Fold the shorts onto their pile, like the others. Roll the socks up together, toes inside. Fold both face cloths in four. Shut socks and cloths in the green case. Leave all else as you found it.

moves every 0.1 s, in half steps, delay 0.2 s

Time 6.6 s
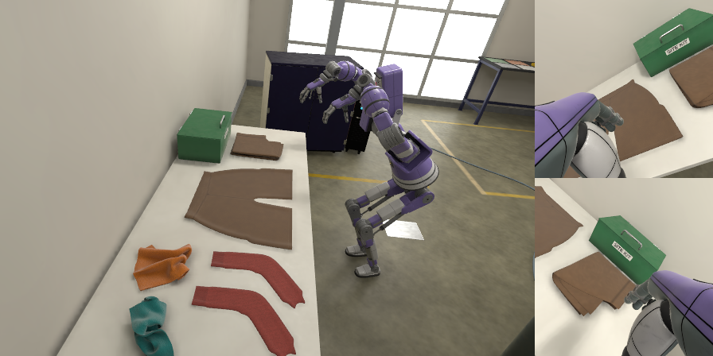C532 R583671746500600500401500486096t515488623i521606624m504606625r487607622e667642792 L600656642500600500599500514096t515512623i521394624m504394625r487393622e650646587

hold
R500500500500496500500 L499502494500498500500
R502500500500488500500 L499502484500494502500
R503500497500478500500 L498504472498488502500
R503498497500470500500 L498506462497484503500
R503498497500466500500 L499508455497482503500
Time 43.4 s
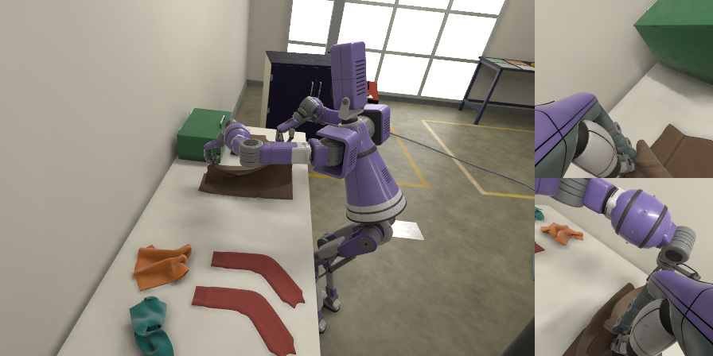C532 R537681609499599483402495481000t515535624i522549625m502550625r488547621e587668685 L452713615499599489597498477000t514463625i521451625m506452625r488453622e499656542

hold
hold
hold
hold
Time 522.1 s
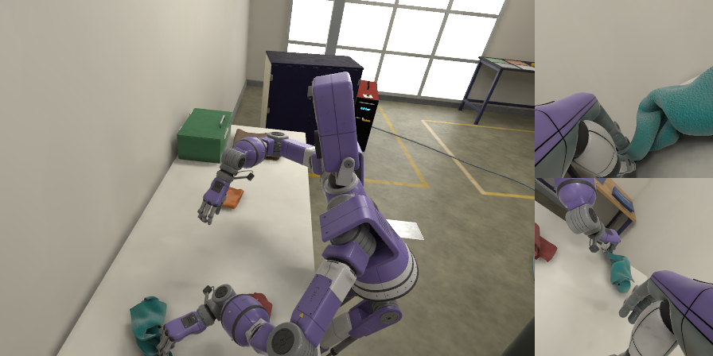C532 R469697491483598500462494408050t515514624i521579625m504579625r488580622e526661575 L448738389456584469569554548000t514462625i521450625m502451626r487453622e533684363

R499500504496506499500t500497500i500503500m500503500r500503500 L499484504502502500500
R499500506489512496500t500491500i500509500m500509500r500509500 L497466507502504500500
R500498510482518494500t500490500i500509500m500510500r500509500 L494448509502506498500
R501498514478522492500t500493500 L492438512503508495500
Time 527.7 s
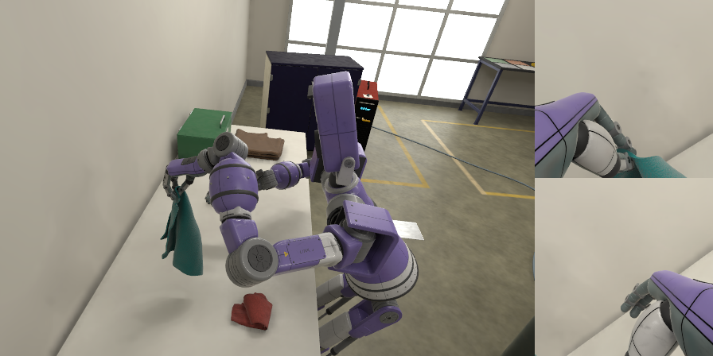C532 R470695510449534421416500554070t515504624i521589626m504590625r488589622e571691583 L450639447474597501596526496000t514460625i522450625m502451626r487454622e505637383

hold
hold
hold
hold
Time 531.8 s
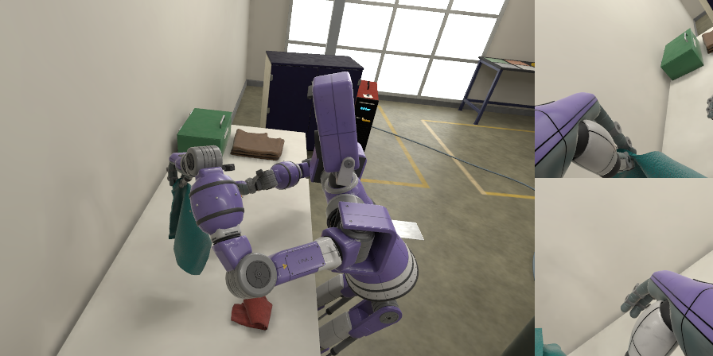C532 R470695510449534421416500554070t515504624i521589626m504590625r488589622e571691583 L451639459472595516544528415000t514459625i522450625m502451626r487454622e505645381

L501500514491528508500m500513493
L501500514489530506500
L501500514489530506500
L501500514491528506500
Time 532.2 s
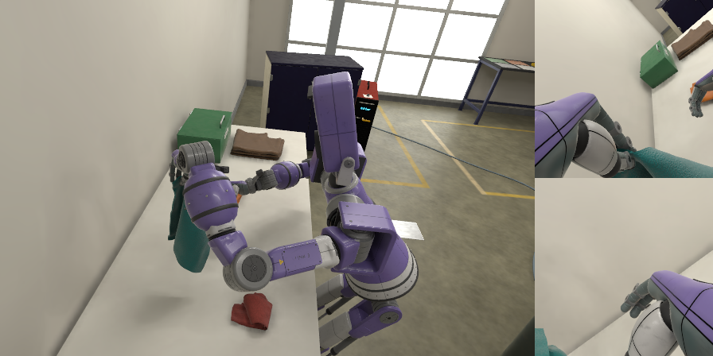C532 R470695510449534421416500554070t515504624i521589626m504590625r488589622e571691583 L451639462471594516524523406000t515459625i522450626m505451626r487454622e503645386

L501500512491528508500
L502498512491528508500
L502500510491528506500
L500500510491524506500
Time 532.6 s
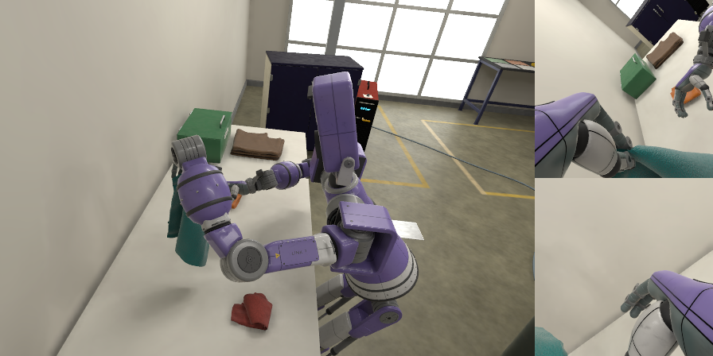C532 R470695510449534421416500554070t515504624i521589626m504590625r488589622e571691583 L451639465469594516503517402000t515459625i522450626m505451626r487454622e501643391

L500500508493518504500
L501500506497512503500
L501500504498506502500
hold
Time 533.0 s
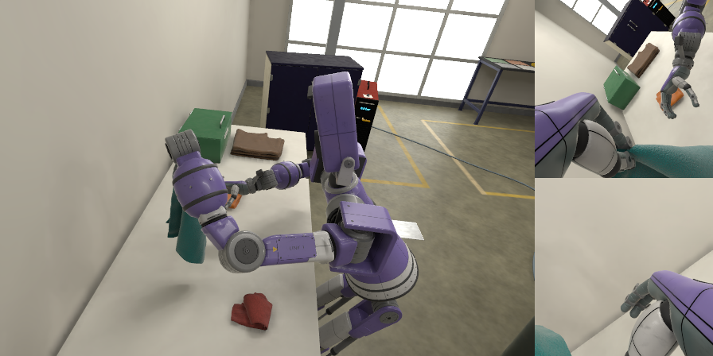C532 R470695510449534421416500554070t515504624i521589626m504590625r488589622e571691583 L451639467468594515485511402000t515459625i522450626m505451626r487454622e499642396

hold
hold
hold
hold
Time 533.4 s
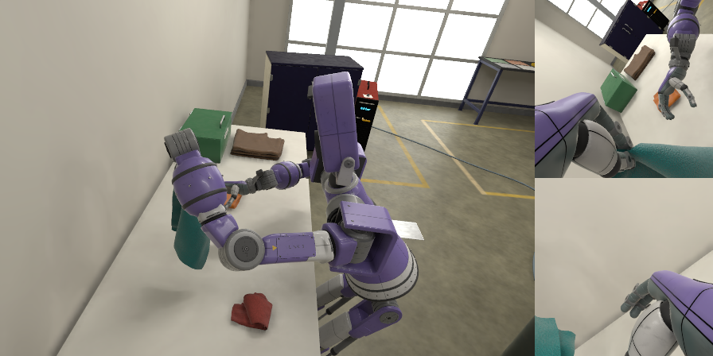C532 R470695510449534421416500554070t515504624i521589626m504590625r488589622e571691583 L451639467468593516482510402000t515459625i522450626m505451626r487454622e499642396

hold
hold
hold
hold
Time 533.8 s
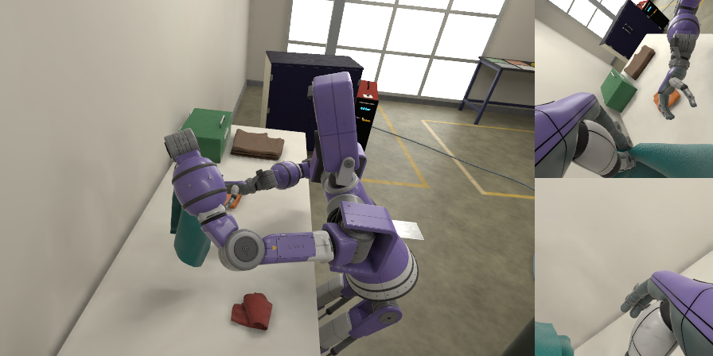C532 R470695510449534421416500554070t515504624i521589626m504590625r488589622e571691583 L451639467468593515482510402000t515459625i522450626m505451626r487454622e499642396

hold
hold
hold
hold
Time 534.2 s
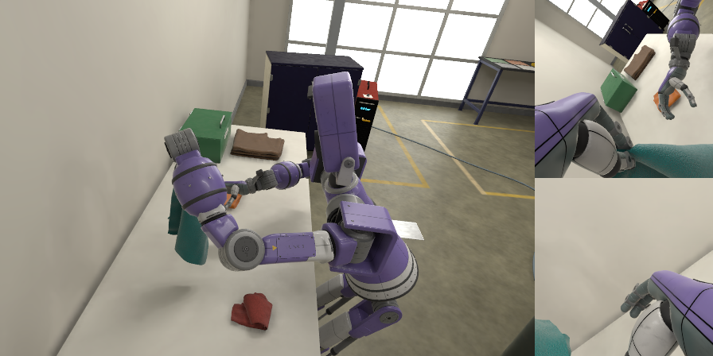C532 R470695510449534421416500554070t515504624i521589626m504590625r488589622e571691583 L451639467468593515482510402000t515459625i522450626m505451626r487454622e499642396

hold
hold
hold
hold
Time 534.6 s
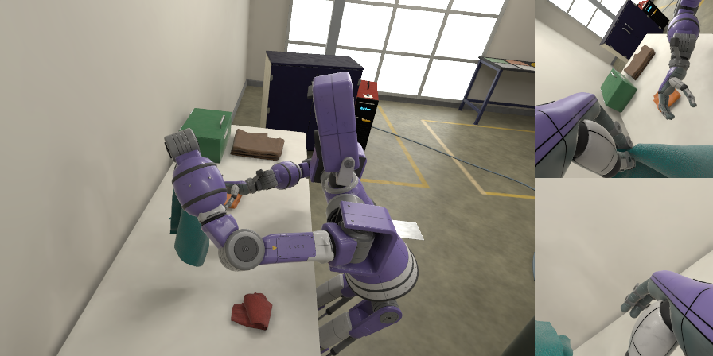C532 R470695510449534421416500554070t515504624i521589626m504590625r488589622e571691583 L451639467468593515482510402000t515459625i522450626m505451626r487454622e499642396

hold
hold
hold
hold
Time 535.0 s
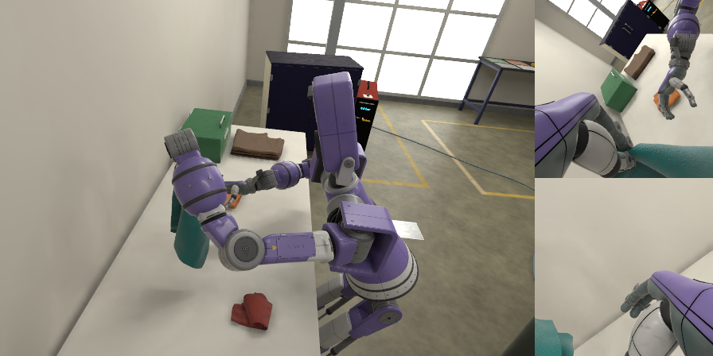C532 R470695510449534421416500554070t515504624i521589626m504590625r488589622e571691583 L451639467468593515482510402000t515459625i522450626m505451626r487454622e499642396

hold
hold
hold
hold
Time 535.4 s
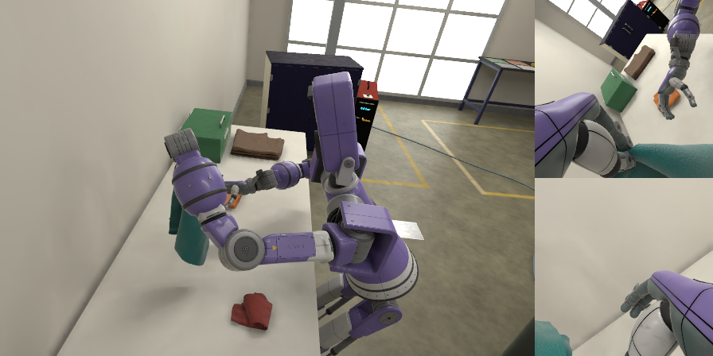C532 R470695510449534421416500554070t515504624i521589626m504590625r488589622e571691583 L451639467468593515482510402000t515459625i522450626m505451626r487454622e499642396

L500494502498504498500
L499486506495506497500
L498480511493510495500
L499476513491512494500
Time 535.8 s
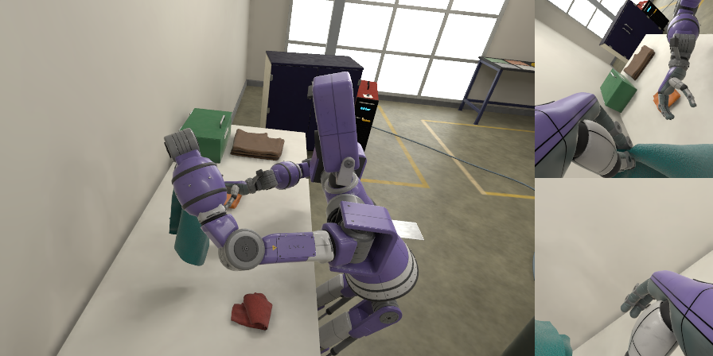C532 R470695510449534421416500554070t515504624i521589626m504590625r488589622e571691583 L451639467468594515481510402000t515459625i522450626m505451626r487454622e499641397

L499474515491512494500
L499474515491512494500
L499474515491514494500
L501474514491514494500
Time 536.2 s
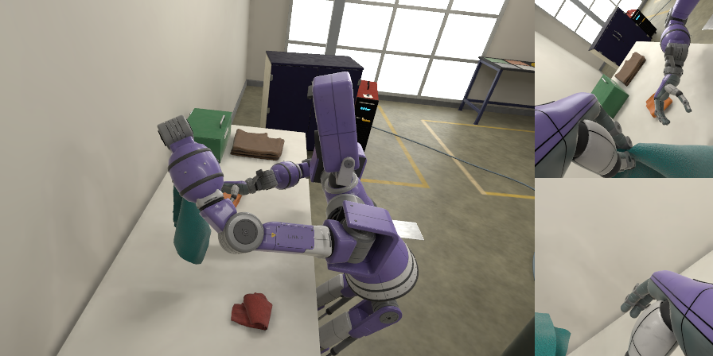C532 R470695510449534421416500554070t515504624i521589626m504590625r488589622e571691583 L451634470473596512474505403000t515459625i522450626m505451626r487454622e498634405

L501476514491512494500
L501478512491510496500
L500484508493508497500
L501488506495506497500
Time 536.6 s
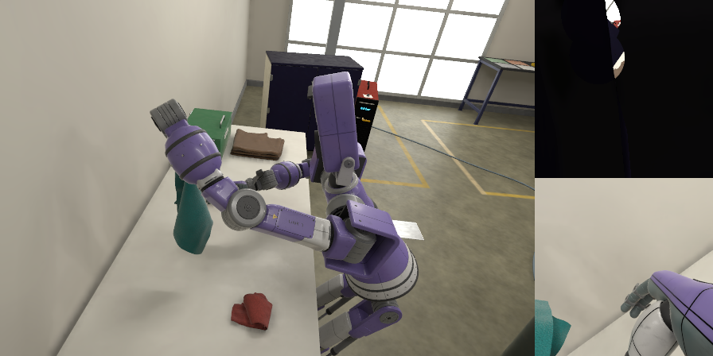C532 R470695510449534421416500554070t515504624i521589626m504590625r488589622e571691583 L451629473479597508465500406000t515459625i522450626m505451626r487454622e499625416

hold
hold
hold
hold
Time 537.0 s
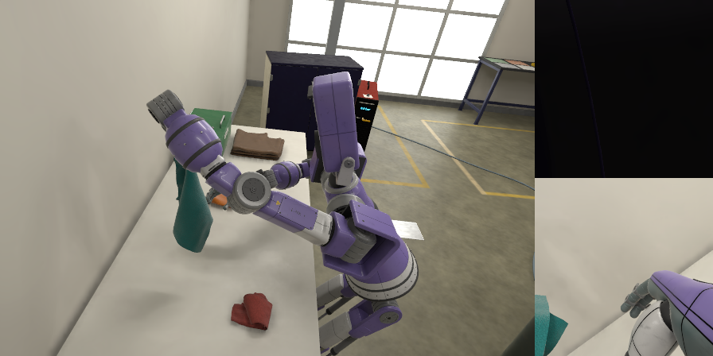C532 R470695510449534421416500554070t515504624i521589626m504590625r488589622e571691583 L451627474481598506461498408000t515459625i522450626m505451626r487454622e501619424

hold
hold
hold
hold
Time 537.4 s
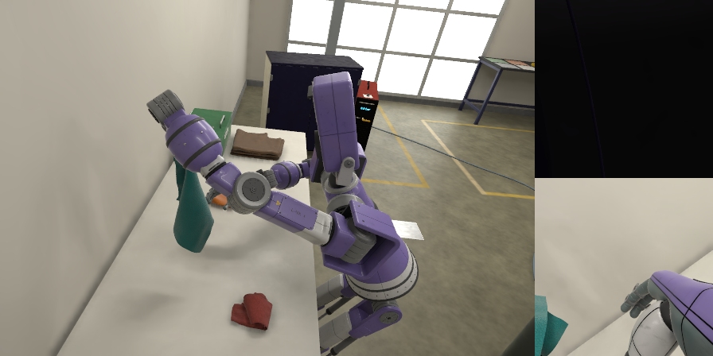C532 R470695510449534421416500554070t515504624i521589626m504590625r488589622e571691583 L451627474481598506461498408000t515459625i522450626m505451626r487454622e500620424

hold
hold
hold
hold
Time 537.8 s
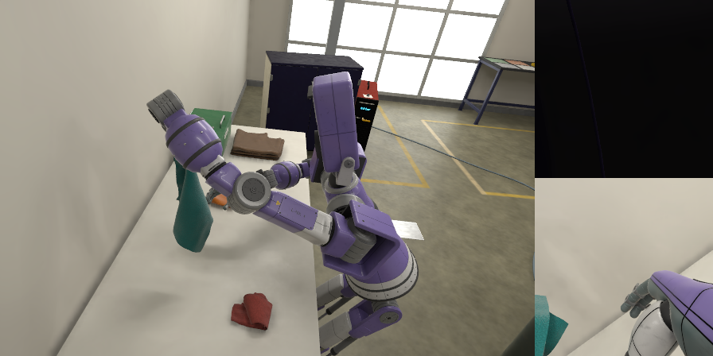C532 R470695510449534421416500554070t515504624i521589626m504590625r488589622e571691583 L451627474481598506461498408000t515459625i522450626m505451626r487454622e500620424

hold
hold
hold
hold
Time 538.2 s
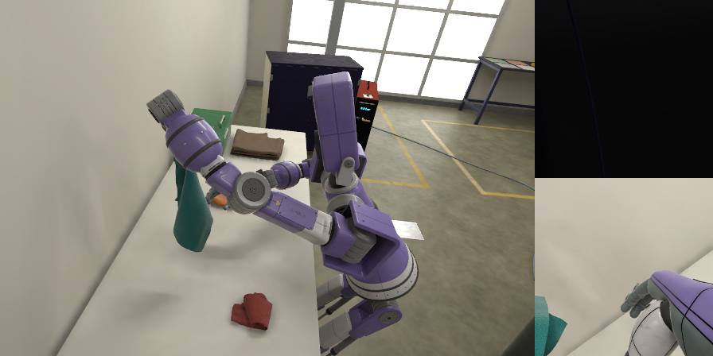C532 R470695510449534421416500554070t515504624i521589626m504590625r488589622e571691583 L451627474481598506461498408000t515459625i522450626m505451626r487454622e500620424

hold
hold
hold
hold
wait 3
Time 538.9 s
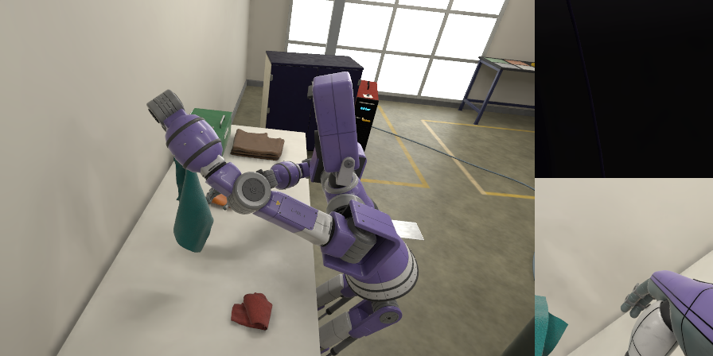C532 R470695510449534421416500554070t515504624i521589626m504590625r488589622e571691583 L451627474481598506461498408000t515459625i522450626m505451626r487454622e500620424

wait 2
L501504496503500497500
L503510493505498495500
L502516489509494492500
L501518487510494488500
L503520485512494487500
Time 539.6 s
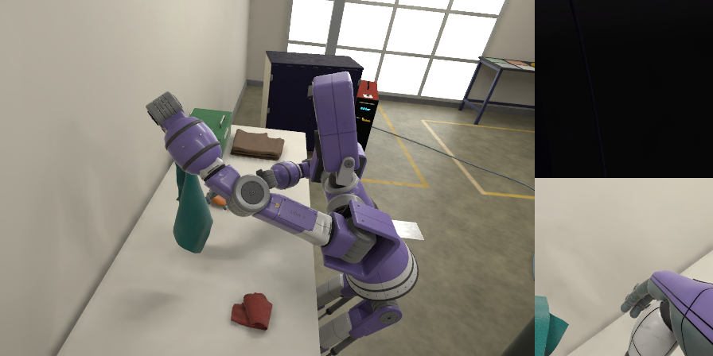C532 R470695510449534421416500554070t515504624i521589626m504590625r488589622e571691583 L451628473483598507462500408000t515459625i522450626m505451626r487454622e500621422

L505520485512494487500
L505520485512492487500
L503520485514492487500e496534462
L503522485514494487500e498532462
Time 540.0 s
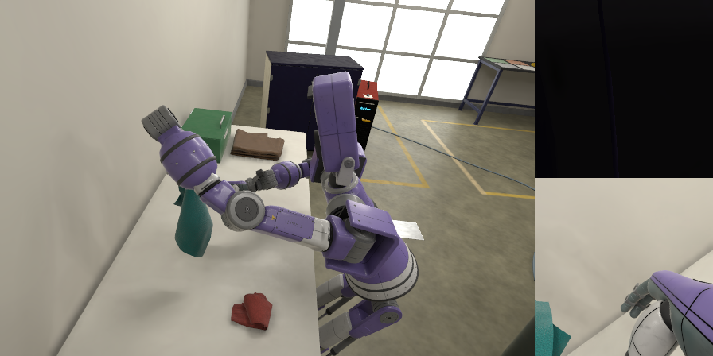C532 R470695510449534421416500554070t515504624i521589626m504590625r488589622e571691583 L452632471490598514467510406000t516459625i522450626m505451626r487454622e498629415

L503520485512494487500e499530467
L503520487512494487500e499536474
L505522485512492487500
L505522485512492487500
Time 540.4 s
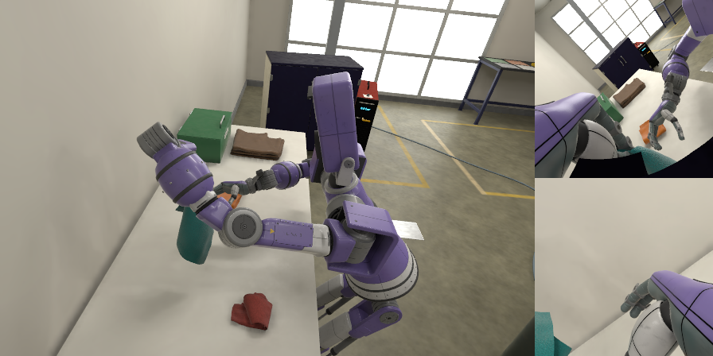C532 R470695510449534421416500554070t515504624i521589626m504590625r488589622e571691583 L453636468498597523473522406000t516459625i522450626m505451626r487454622e497635407

R500500500 L505518485512494487500
L503518487512494487500
L502516489510494490500
L502512491507496492500
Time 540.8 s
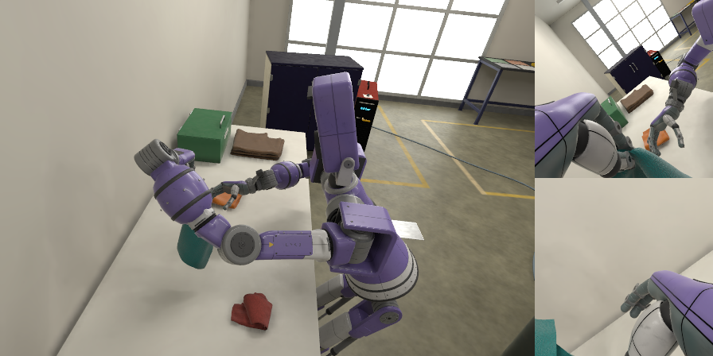C532 R470695510449534421416500554070t515504624i521589626m504590625r488589622e571692583 L455640465505595531480531407000t516459625i522450626m505451626r487454622e497643401

L503508493505498495500
hold
L500502500
hold
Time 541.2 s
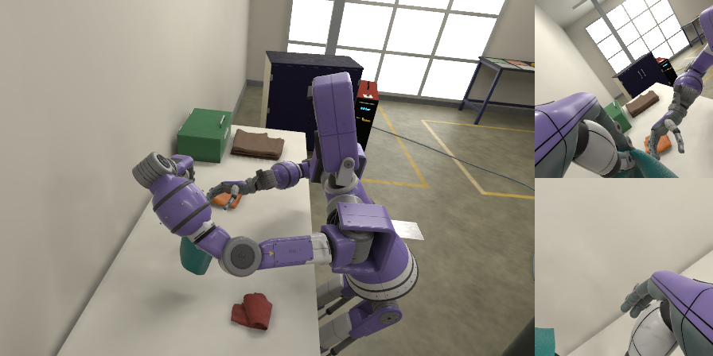C532 R470695510449534421416500554070t515504624i521589626m504590625r488589622e571691583 L455643463509593536485538408000t516459625i522450626m505451626r487454622e498648398

hold
hold
hold
hold
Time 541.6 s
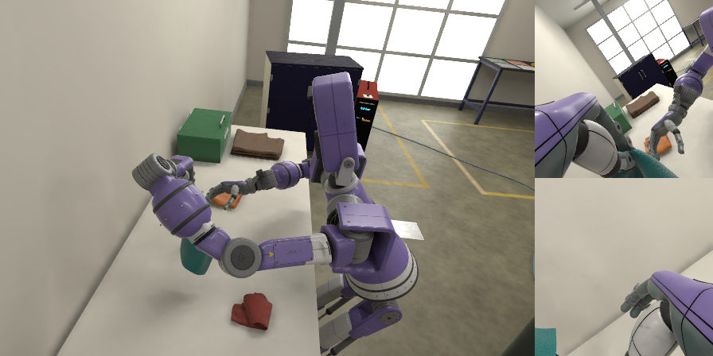C532 R470695510449534421416500554070t515504624i521589626m504590625r488589622e571692583 L455643463510592537485538409000t516459625i522450626m505451626r487454622e498649398

hold
hold
hold
hold
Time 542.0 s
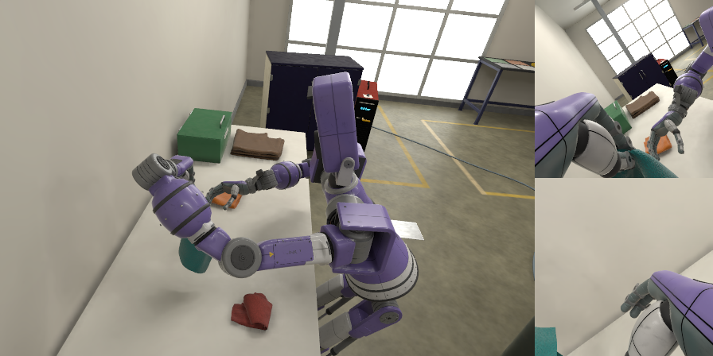C532 R470695510449534421416500554070t515504624i521589626m504590625r488589622e571692583 L455643463510592537485538409000t516459625i522450626m505451626r487454622e498649398

hold
hold
hold
hold
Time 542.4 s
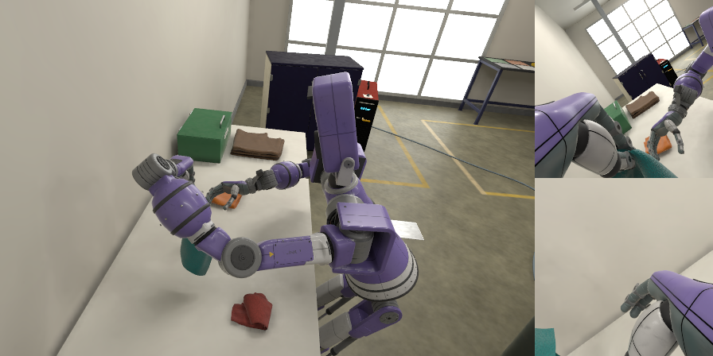C532 R470695510449534421416500554070t515504624i521589626m504590625r488589622e571692583 L455643463510592537485538409000t516459625i522450626m505451626r487454622e498649398

hold
hold
hold
hold
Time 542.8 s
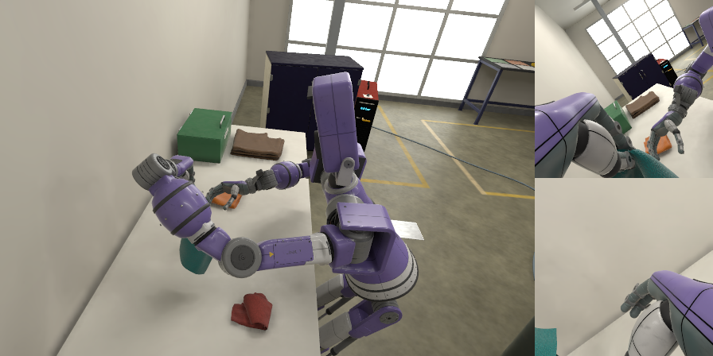C532 R470695510449534421416500554070t515504624i521589626m504590625r488589622e571692583 L455643463510592537485538409000t516459625i522450626m505451626r487454622e498649398

hold
hold
hold
hold
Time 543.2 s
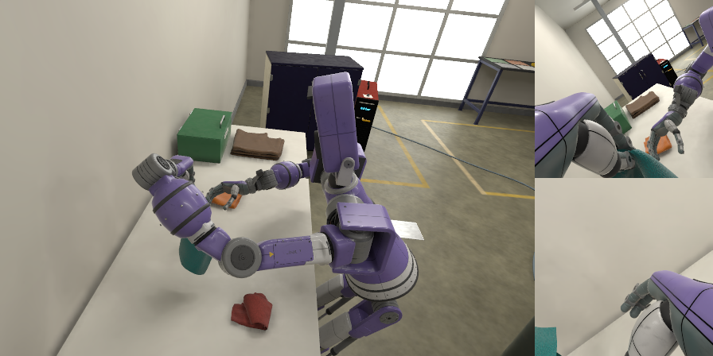C532 R470695510449534421416500554070t515504624i521589626m504590625r488589622e571692583 L455643463510592537485538409000t516459625i522450626m505451626r487454622e498649398

hold
hold
hold
hold
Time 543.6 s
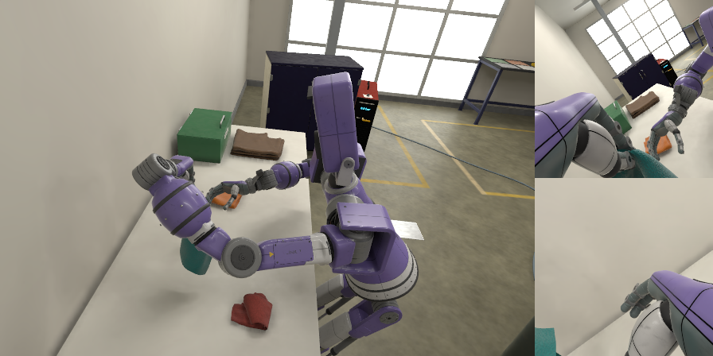C532 R470695510449534421416500554070t515504624i521589626m504590625r488589622e571692583 L455643463510592537485538409000t516459625i522450626m505451626r487454622e498649398

hold
hold
hold
hold
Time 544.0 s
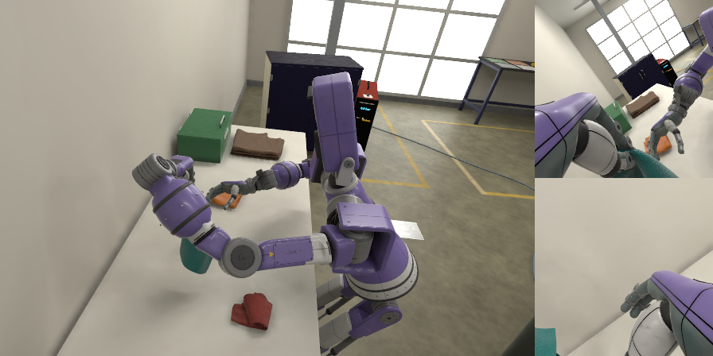C532 R470695510449534421416500554070t515504624i521589626m504590625r488589622e571692583 L455643463510592537485538409000t516459625i522450626m505451626r487454622e498649398

hold
hold
hold
hold
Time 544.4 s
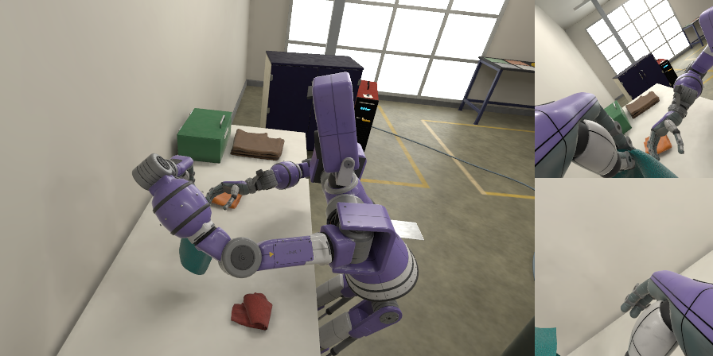C532 R470695510449534421416500554070t515504624i521589626m504590625r488589622e571692583 L455643463510592537485538409000t516459625i522450626m505451626r487454622e498649398

R495498497502494500500 L506500501500498500500
R493494495502488500500 L514500499
R488490492502482500500 L520500498500498500500
R484486491504476499500 L524500499500496500500
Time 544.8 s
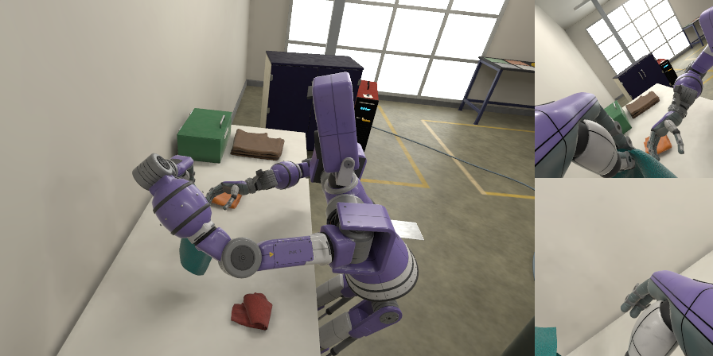C532 R470695509450535420415500553070t515504624i521589626m504590625r488589622e570691584 L456643464510593537486538409000t516459625i522450626m505451626r487454622e498649397

R482486492504474499500 L527500500498496502500
R482486494504474499500 L527500500
R484486493504474499500 L527500500500496500500
R482484494504474499500 L526500499500496500500
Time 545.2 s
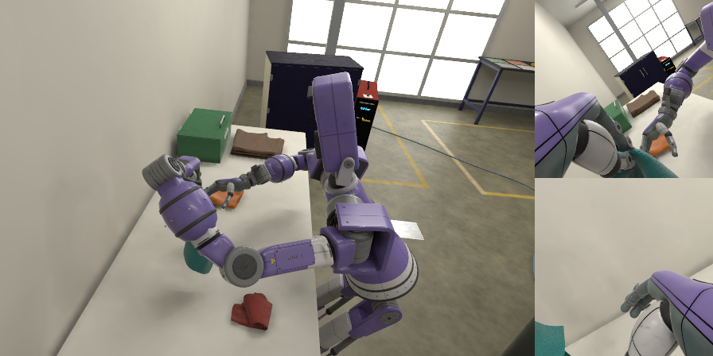C532 R468692507464536414408499539070t515504624i521589626m504590625r488589622e565682587 L461643463508593536488537408000t516459625i522450626m505451626r487454622e500652393

R482484492506474499500 L528500498500496500500
R482484492506474499500 L528500498e510500478
R482486492504476499500 L529500500500496500500e510498478
R482486492504476499500 L529498500498496500500
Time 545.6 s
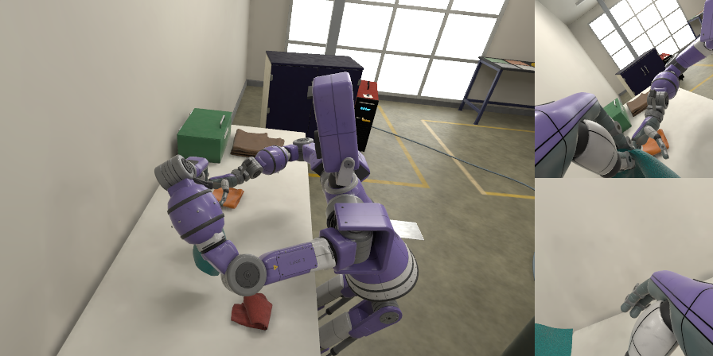C532 R465689505480539410402499521070t515504624i521589626m504590625r488589622e557671590 L466643463506593536490536407000t516459625i522450626m505451626r487454622e501654389

R481486490504474499500e465500487 L529500500
R483484489504472501500 L527500500500498500500
R483484489504474501500 L527500500500496500500
R483486489504474499500 L526500499
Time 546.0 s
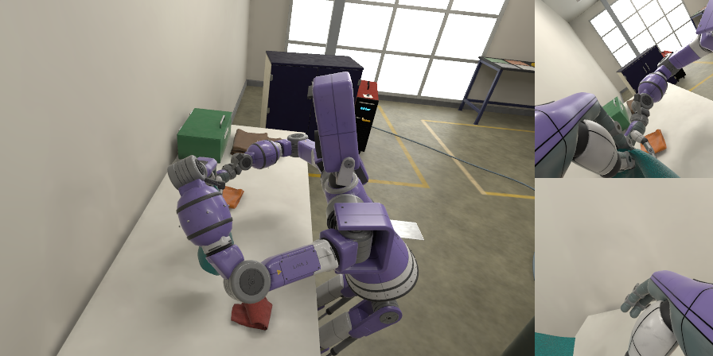C532 R461687503497542409400499503070t515504624i521589626m504590625r488589622e549667588 L472643463505594535492535407000t516459625i522450626m505451626r487454622e504654384

R483484487504474499500 L528500498498496502500
R483484487504474499500 L527500500
R483486489504478501500 L524500499500498500500
R486488491502480502500 L520500500500498500500
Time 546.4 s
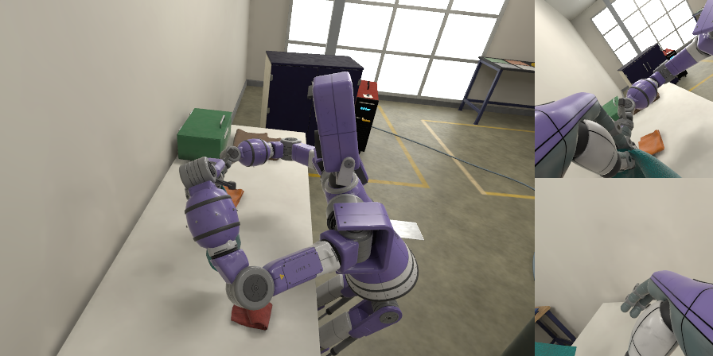C532 R458684501515545412401499483070t515504624i521589626m504590625r488589622e541671583 L478643463503594535494535406000t516459625i522450626m505451626r487454622e506655381

R491492494502484500500 L516500501
R493494495502490500500 L512500499500498500500
R496496499502496500500
L502500500
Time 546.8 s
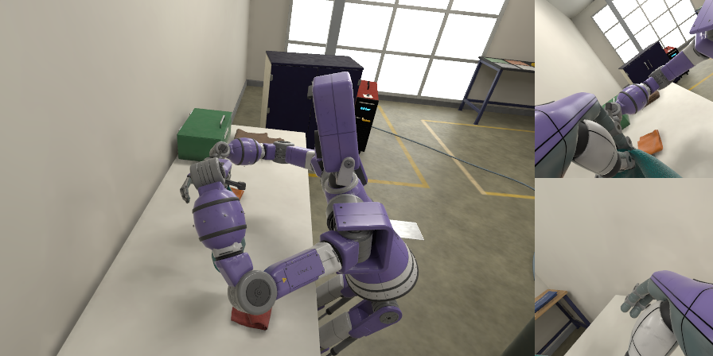C532 R456681499527546416405500469070t515504624i521589626m504590625r488589622e533672578 L482643463502594534495534406000t516459625i522450626m505451626r487454622e507656379

R500500500
hold
hold
hold
